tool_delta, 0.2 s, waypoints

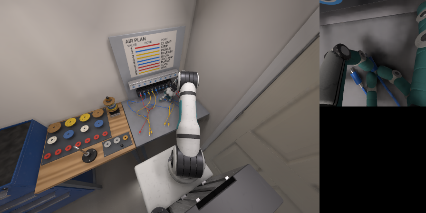R 78 809 812, -33 91 23, 75 40 -52, 12, tips 0 -12 130, 99 -32 140, 11 11 132, -10 10 132, -94 -31 143. Base. Camera 820, 0 77 64, 100 0 0

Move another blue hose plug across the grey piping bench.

R485508453500500501497t500500500i495501503m497499499r503499499l500500500 B500500500
